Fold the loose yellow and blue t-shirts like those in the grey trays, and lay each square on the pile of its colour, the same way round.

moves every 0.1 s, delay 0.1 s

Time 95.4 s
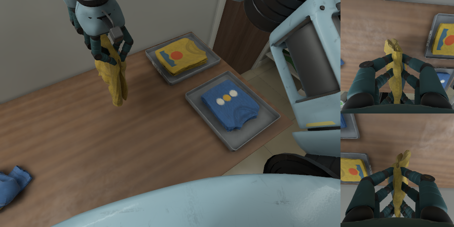C561 R466568331493599509417500444005t519489629i519510629m481510629r481490629e544525313 L450568353498600503582500557004t519510628i519489629m481489629r481509629e420529283 E486560

hold
hold
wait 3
B503496500
B508487499
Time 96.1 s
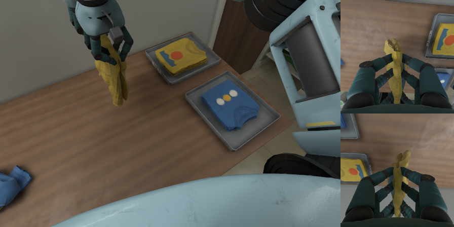C561 R466568331493599510417500444005t519489629i519510629m481510629r481490629e544525314 L450568353498600503582500557004t519510628i519489629m481489629r481509629e421529283 E486560

R502500500 B514477498
R505501503500500500500 B519468497
B524461496
L503500500 B529454495
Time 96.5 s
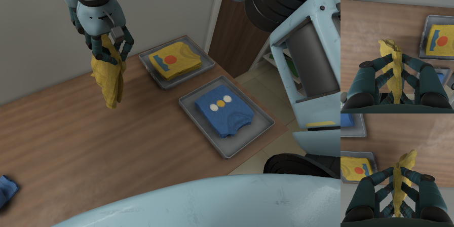C561 R466568331494599510417500444005t519489629i519510629m481510629r481490629e545525314 L451568353498600503582500557004t519510628i519489629m481489629r481509629e422529283 E486560

B532449495
B533446495
B534445495
B534444495
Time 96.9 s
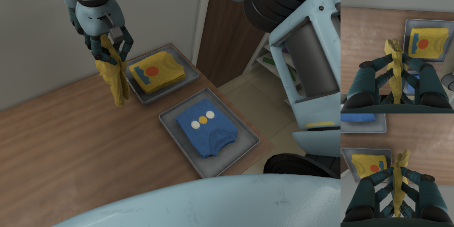C561 R466568331494599510417500443005t519489629i519510629m481510629r481490629e544525313 L450568353498600503582500557004t519510628i519489629m481489629r481509629e421529283 E486560

B533446495
R501499498 B531450495
B528455496
B524462497
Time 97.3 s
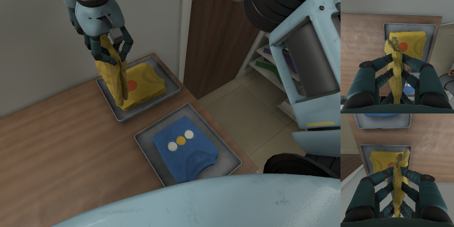C561 R466568330493599510418500443005t519489629i519510629m481510629r481490629e543525313 L450568353498600503582500557004t519510628i519489629m481489629r481509629e420528282 E486560

B519470497
B513479498
B507488499
hold
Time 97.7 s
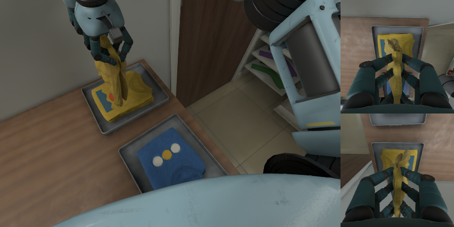C561 R465568330493599509418500443005t519489629i519510629m481510629r481490629e543525312 L450568352498600503582500557004t519510628i519489629m481489629r481509629e419528281 E486560

hold
hold
hold
hold
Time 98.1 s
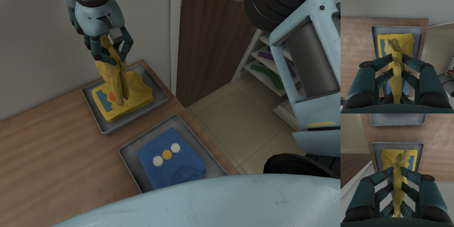C561 R466568331494599510418500443005t519489629i519510629m481510629r481490629e544525314 L450568353498600503582500557004t519510628i519489629m481489629r481509629e421529283 E486560

hold
hold
hold
hold
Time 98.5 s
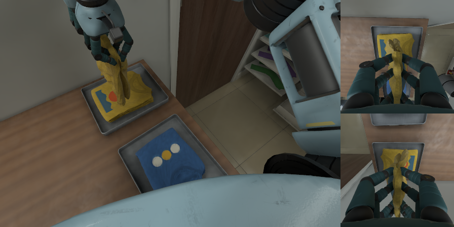C561 R466568331494599510418500443005t519489629i519510629m481510629r481490629e544525313 L450568353498600503582500557004t519510628i519489629m481489629r481509629e420529283 E486560

hold
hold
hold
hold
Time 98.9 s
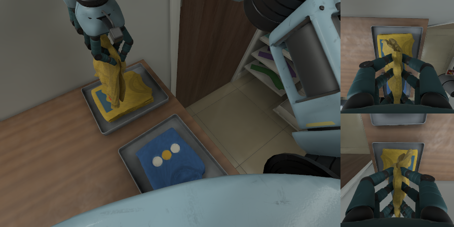C561 R466568331494599510418500443005t519489629i519510629m481510629r481490629e544525313 L450568353498600503582500557004t519510628i519489629m481489629r481509629e420529283 E486560

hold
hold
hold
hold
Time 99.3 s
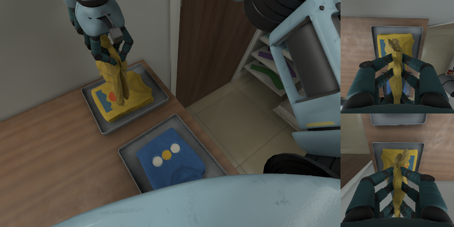C561 R466568331494599510418500443005t519489629i519510629m481510629r481490629e544525313 L450568353498600503582500557004t519510628i519489629m481489629r481509629e420529283 E486560

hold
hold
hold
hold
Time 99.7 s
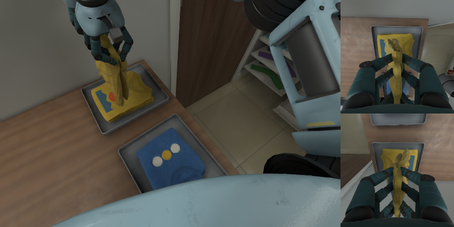C561 R466568331494599510418500443005t519489629i519510629m481510629r481490629e544525313 L450568353498600503582500557004t519510628i519489629m481489629r481509629e420529283 E486560

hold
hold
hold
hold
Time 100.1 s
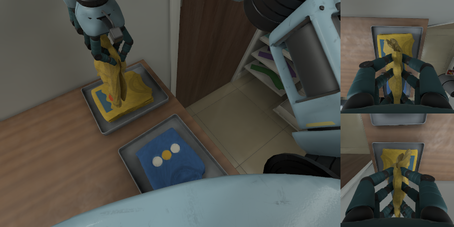C561 R466568331494599510418500443005t519489629i519510629m481510629r481490629e544525313 L450568353498600503582500557004t519510628i519489629m481489629r481509629e420529283 E486560

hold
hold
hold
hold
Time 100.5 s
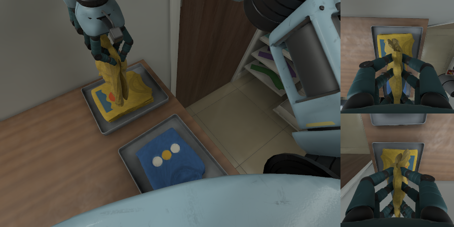C561 R466568331494599510418500443005t519489629i519510629m481510629r481490629e544525313 L450568353498600503582500557004t519510628i519489629m481489629r481509629e420529283 E486560

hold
Lr500467476
hold
hold
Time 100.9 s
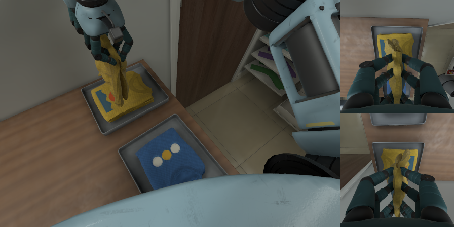C561 R466568331494599510418500443005t519489629i519510629m481510629r481490629e544525313 L450568353498600503582500557004t519510628i519489629m481489629r481509629e420529283 E486560

hold
hold
hold
hold
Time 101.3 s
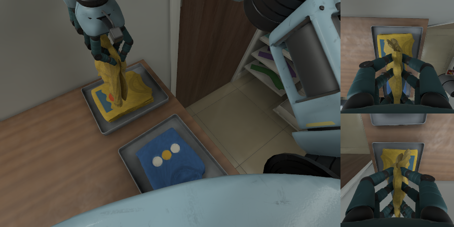C561 R466568331494599510418500443005t519489629i519510629m481510629r481490629e544525313 L450568353498600503582500557004t519510628i519489629m481489629r481509629e420529283 E486560

hold
hold
hold
hold
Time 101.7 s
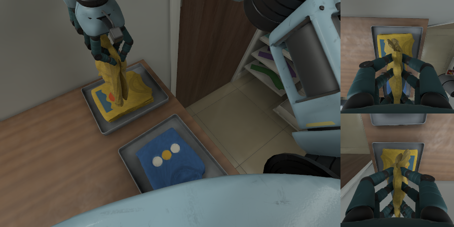C561 R466568331494599510418500443005t519489629i519510629m481510629r481490629e544525313 L450568353498600503582500557004t519510628i519489629m481490629r481509629e420529283 E486560

hold
hold
R503500502501500499500 L503500501501500499500
R506500505502500498500 L506500505502500498500
R511500511503500497500 L511500510503500497500
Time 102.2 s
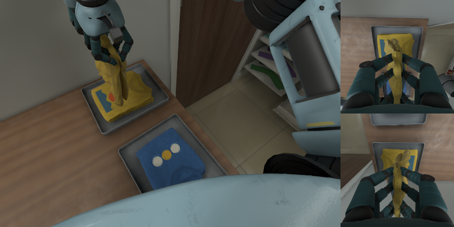C561 R466568331494599510418501443005t519489629i519510629m481510629r481490629e544525313 L451568353499600503582499557004t519510628i519489629m481490629r481509629e421529283 E486560

R514499514504500496500 L514500515505500496500
R517500517505500496500 L517500517506500496500
R518500518506500495500 L517500518506500495500
R518501517506500495500 L517500517506500495500
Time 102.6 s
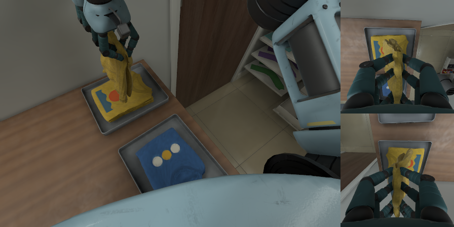C561 R471568337498599515418507443005t519489629i519510629m481510629r481490629e546524313 L455568359503600508582493557004t519510628i519489629m481490629r481510629e426530285 E486560

R517501517506500494500 L517501516507500494500i500534477
R516501516506500494500 L516501515507500494500
R515502515506500494500 L515502515506500494500
R515504513505500496500t500523487m500467477 L515505514505500495500r500466476
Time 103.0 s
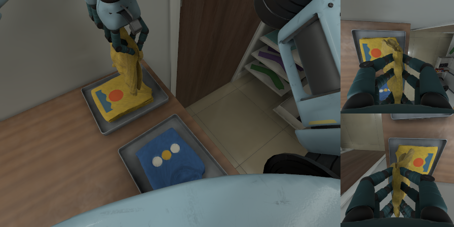C561 R477569343505598521419516444005t519489629i519509629m481510629r481490629e548524314 L461569365510598515581483556004t519510629i519490629m481490629r481510629e430531286 E486560

R516508512504500496500r500534476 L516508512504500496500
R516512511503500497500 L516512510503500497500
R515515509502500497500 L515515509503500498500
R512514506502500498500 L512514506502500498500
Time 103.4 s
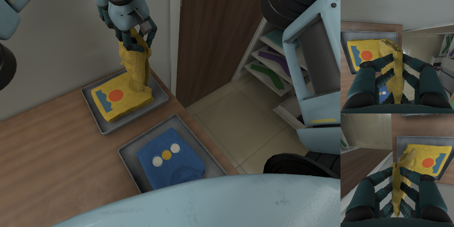C561 R482572348509596526420522445004t519489629i519509629m481510629r481490630e551525314 L467572370514597519580477555004t519510629i519490629m481490629r481510630e436534288 E486560

R509511503 L509511503502500498500
R505506501501500499500 L505506500
hold
L500500498
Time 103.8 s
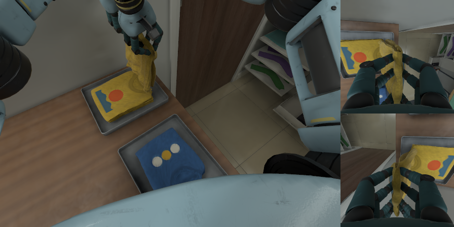C561 R485576350511596527420524445004t519489629i519509628m481510629r481490630e553526315 L470576372516597521580475555004t519510629i519490629m481490629r481510630e437535288 E486560

hold
hold
hold
hold
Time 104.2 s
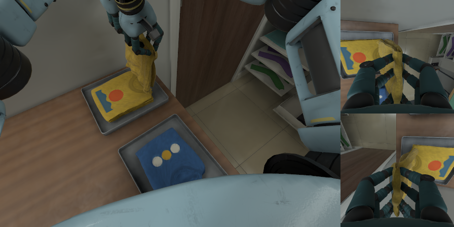C561 R485576350511596527420524445004t519489629i519509628m481510629r481490630e553526315 L470576372516597521580475555004t519510629i519490629m481490629r481510630e437535288 E486560

R500499498 L499499497
hold
hold
hold
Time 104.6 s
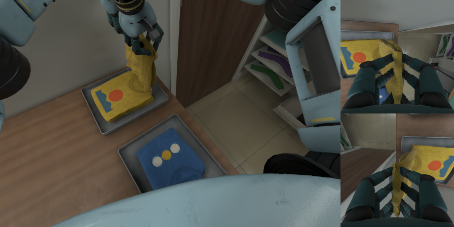C561 R485576350511596527420524445004t519489629i519509628m481510629r481490630e553526315 L470576372516597521580475555004t519510629i519490629m481490629r481510630e436535288 E486560

hold
hold
hold
hold
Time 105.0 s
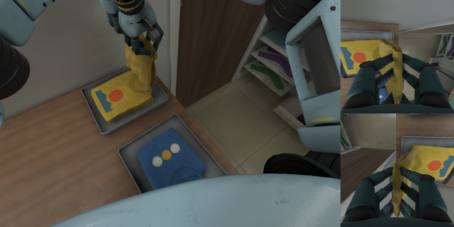C561 R485576349511596527420524445004t519489629i519509628m481510629r481490630e553526315 L470576372516597521580475555004t519510629i519490629m481490629r481510630e436535288 E486560

hold
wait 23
R502500500501500499500 L502500500501500500500
R505500502502500499500 L505500501502500499500
R508501504503500498500 L508501504502500498500
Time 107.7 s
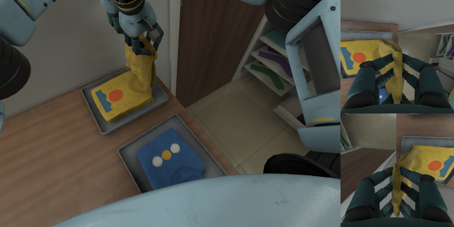C561 R486576350512595528420525445004t519488629i519509628m481510629r481490630e553526315 L470576372516596521580474555004t519510629i519490629m481490629r481510630e437536288 E486560

R511502505503500498500 L510502505503500498500
R512503506503500497500 L512504506504500497500t500478487
R511505507504500497500 L512505506504499497500
R509507505504500496500 L509508504504499497500
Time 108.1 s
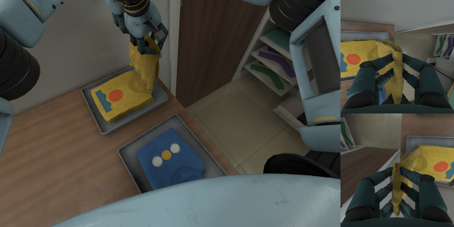C561 R489577353514594531421530446004t519488629i519509628m481509629r481489630e555526315 L474577375519595525579470554004t519510629i519490629m481490629r481510630e440537289 E486560

R506510503505500496500 L506511502504500497500
R502515500 L501516499504500497500
R498520497 L497520497r500465475
R494521495 L494521494
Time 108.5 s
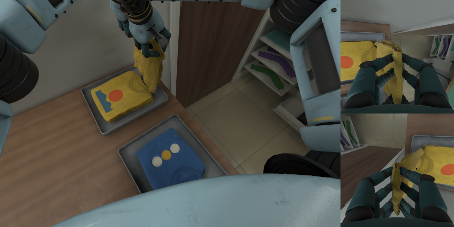C561 R491582354517592535422534447004t519488629i519509628m481509629r481489630e555528316 L475582376522593529578466553004t519510629i519490629m481491629r481510630e435539289 E486560

R491518493 L491519492
R487514490 L487514489
R484509487 L483510487
R480507484 L480507484
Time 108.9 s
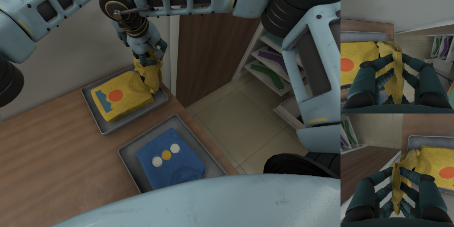C561 R487588351517592535422535447004t519488629i519509628m481509629r481489630e551530316 L471588373522593529577465553004t519510629i519490629m481491629r481510630e426542287 E486560

R478506483 L478505483
R478506483 L477506483
R478506483 L478506483499500501500
R479507484500500501500 L479508484
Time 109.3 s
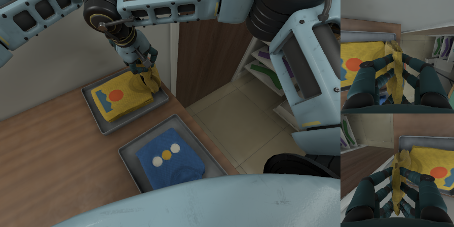C561 R479590346518592535422535447004t519488629i519509628m481509629r481489630e545531316 L464590368522593529577465553004t519510629i519490629m481491629r481510630e416542284 E486560

R480508485499499502500 L480508485499500502500
R481509485 L481509486498500502500
R482510486499500503500 L481510486
R482510486499500502500 L482510486498500502500
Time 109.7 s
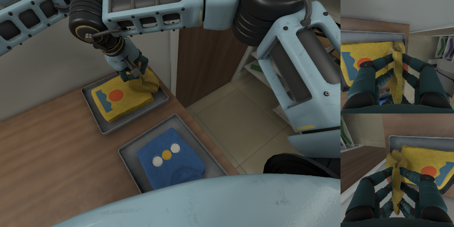C561 R472594341516593534422533446004t519488629i519509628m481509629r481489630e539533315 L457593363520594527578468554004t519510629i519490629m481490629r481510630e409543280 E486560

R482511486499500502500 L482511486
R483511486499500502500 L483511486
R483512486 L482512486
R483512486 L483513486
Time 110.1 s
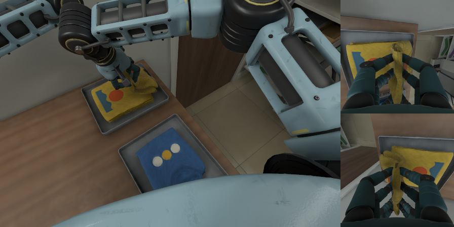C561 R466598336514594532421530446004t519488629i519509628m481509629r481489630e534536313 L450598358518595527578470554004t519510629i519490629m481490629r481510630e403545277 E486560

R483513486 L483514487
R484514487 L483514487
R484515487 L484514487
R485515488 L484515488
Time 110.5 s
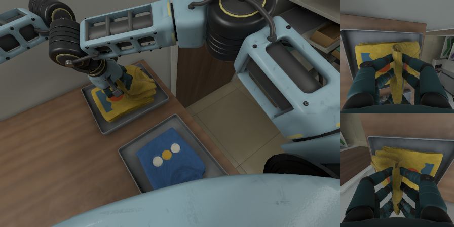C561 R459603332514594532421530446004t519488629i519509628m481509629r481489630e527539311 L444603354518595526578470554004t519510629i519490629m481490629r481510630e397547272 E486560

R485515487 L484515488
R485515488 L484516488
R485516488 L486516488
R486516488 L486516488
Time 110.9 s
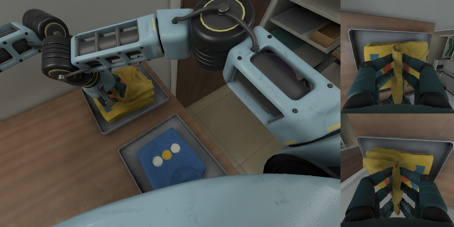C561 R454608328514594532421530446004t519488629i519509628m481509629r481489630e521542308 L439608350518595526578470554004t519510629i519490629m481490629r481510630e393549268 E486560

R487516488 L486516489
R488515489 L487515490
R489514490 L489515491
R490513491 L490513492e496501496
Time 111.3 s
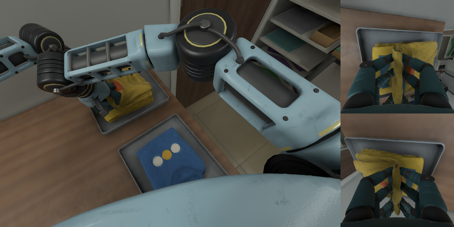C561 R449614325514594532421530446004t519488629i519509628m481509629r481489630e516546305 L434614347518595526578470554004t519510629i519490629m481490629r481510630e390552264 E486560

R492511492 L492512492e496500495
R493509494 L493510493e497502496
R495508495 L494508494500500501500
R496507496 L496506496
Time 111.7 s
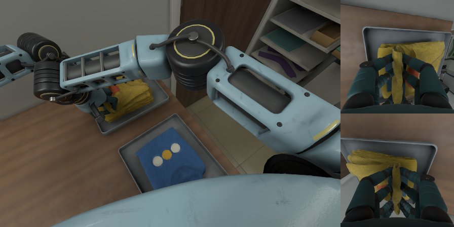C561 R446618323514594532421530446004t519488629i519509628m481509629r481489630e513549303 L431618345518595526579470554004t519510629i519490629m481490629r481510630e388552262 E486560

R497505496 L497505497
R499503497
R500501498m500467477
hold
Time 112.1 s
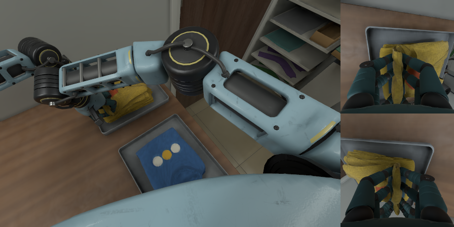C561 R445620322514594533421530446004t519488629i519509628m481509629r481489630e512550302 L430619344518595526579470554004t519510629i519490629m481490629r481510630e388552262 E486560

L501500499
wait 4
R502499500
hold
hold
R502500499
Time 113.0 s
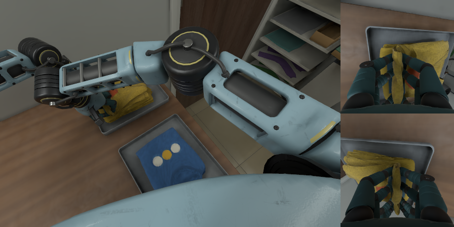C561 R445620322513594532421530446004t519488629i519509628m481509629r481489630e512550302 L430620344518595526579470554004t519510629i519490629m481490629r481510630e388552262 E486560

hold
hold
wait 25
R502499497499500500500 L501500497499501499500
R502499494498500499500 L502501496498501499500
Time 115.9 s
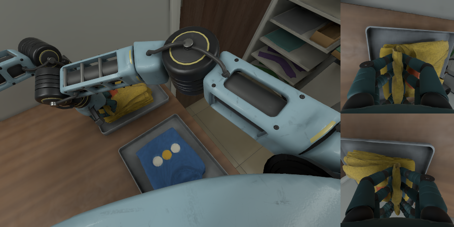C561 R445620322514594532421530446004t519488629i519509628m481509629r481489630e512550302 L430620344518595526579470554004t519510629i519490629m481490629r481510630e388553262 E486560

R502500494 L501502495498501499500
R501501495t500523487i500468478m500468478r500534476 Lr500466475
Rt500517492i500476486m500475486r500526484 L500501498t499484492i500525485m500525485r500474484
Rt500503498i500495497m500495497r500507496 Lt499499499i500506497m500505497r500493496
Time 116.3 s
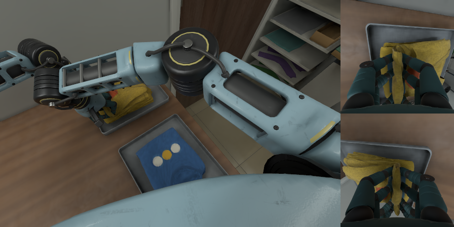C561 R445620321514594531422530445005t519488629i519509628m481509629r481489630e512550302 L430620343519595524579471554004t519510629i519490629m481490629r481510630e388553261 E486560

R500499499499501501500t500492501i500510502m500509502r500492501 L500499499t500509502i500491502m500491502r500508501
R500498499t500491502i500512503m500512503r500489502 L500498499499500501500t500511502i500489502m500489502r500511501
R500497498498500502500t500488502i500516503m500515502r500486501 L500497498498500502500t500514502i500485502m500485502r500515502
R500496498498500503500r500489501 L500496498498500504500t500509501i500490501m500490501r500513501
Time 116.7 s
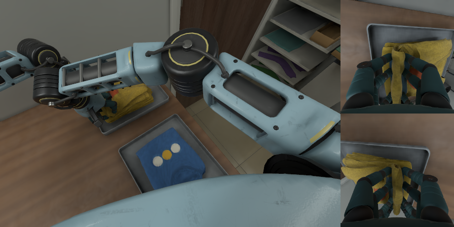C561 R445620320514595529421528446024t519479631i519520631m481520631r481480631e512550302 L429620343518596523579472554024t519521631i519480631m481480631r481519631e388553262 E486560

R499496498497500505500t500494500i500508500m500508500 L499496497497500505500t500506500i500493500m500492500
R497496496497500506500t500496500i500505500r500495500 L497496496497500505500t500505500i500494500m500494500r500506500
R495496495496500507500t500496500m500503500 L495496495496500506500
R493496494495500507500i500503500m500503500r500497500 L493495494495500507500t500503500i500496500m500497500r500503500
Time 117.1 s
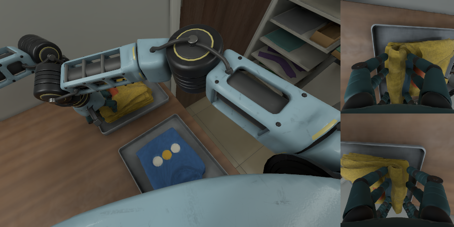C561 R443619319508596526419521445039t519472631i519528631m481528631r481472631e514550304 L428619342513597519581478555040t519528631i519472631m481472631r481529631e389551263 E486560

R492496493494500508500t500498500r500498500 L492495493494500508500m500498500
R490496492494500508500 L490496492494500508500r500501500
R489496491494500508500 L489496491494500509500
R488497490495500508500 L488497490494500509500
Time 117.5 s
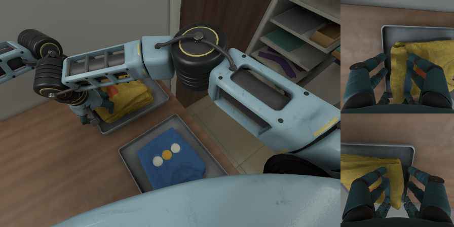C561 R439618317499598519418510444043t519471631i519530631m481530631r481471631e516550305 L424618339504599513582490556043t519530631i519470631m481470631r481530631e390549264 E486560

R488498490495500509500 L488498490494500509500
R488499490495500509500 L488499490495500508500
R489499490494500509500 L488498490495500508500
R489498491494500508500 L489498491495500508500
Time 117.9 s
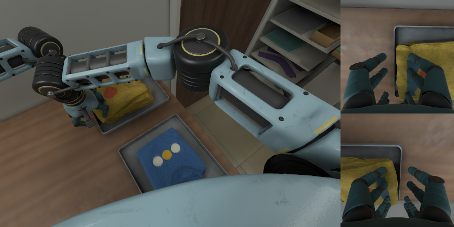C561 R434617313489599513418498443043t519470631i519530631m481530631r481471631e517552305 L419617336494600506583502556044t519530631i519470631m481470631r481530631e390548264 E486560

R490496492495500507500 L490495491495500508500
R492492493496500506500 L492492492495500507500
R495482494497500505500 L494482494496500505500
R498472496497500504500 L497472497497500504500
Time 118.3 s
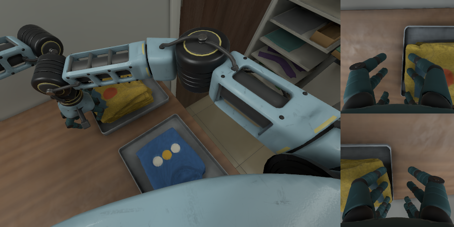C561 R431615311481598507418489444043t519470631i519530631m481530631r481471631e517552306 L416615333486599501582512556044t519530631i519470631m481470631r481530631e391546265 E486560

R501462499 L501462499
R504455501 L504455501
R506453503 L507453502
R507456503 L507456503
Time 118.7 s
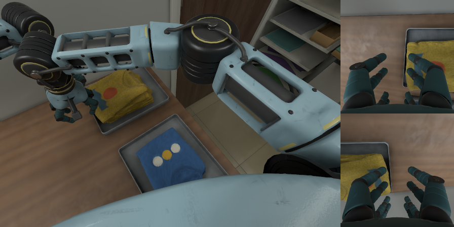C561 R431600311479598506418486444043t519470631i519530631m481530631r481471631e519545307 L416601333484599499582514556044t519530631i519470631m481470631r481530631e391541265 E486560

R506466501 L506465502
R504477501 L503476501
R502487500 L501487500
hold
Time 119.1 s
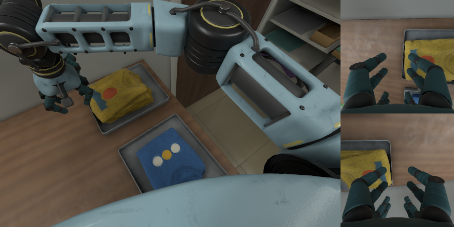C561 R432591312479598506418486444043t519470631i519530631m481530631r481471631e520541308 L417591334484599499582514556044t519530631i519470631m481470631r481530631e392537266 E486560

L501498499
hold
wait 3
L502499500
hold
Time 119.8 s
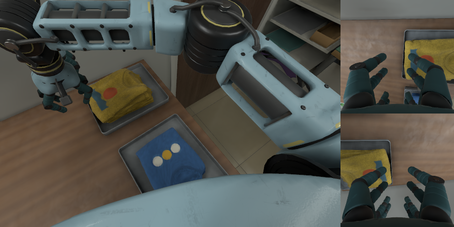C561 R432590312479598506418486444043t519470631i519530631m481530631r481471631e520541307 L417591334484599499582514556044t519530631i519470631m481470631r481530631e393537266 E486560

hold
L502499500
hold
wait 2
R508500504 L508500504500500499500
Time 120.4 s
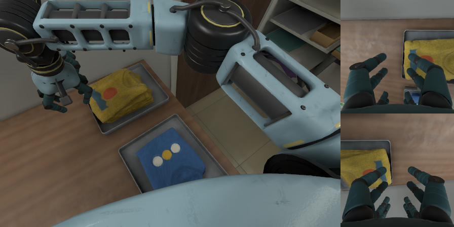C561 R432590312479598506418486444043t519470631i519530631m481530631r481471631e520541307 L417591335484599499582514556044t519530631i519470631m481470631r481530631e393537266 E486560

R516502510500500498500 L516501510500500498500
R527505519500500496500 L527505518500500496500e519500519
R535509526500499494500 L535509525501500495500
R539513529500499493500 L539513528501499494500
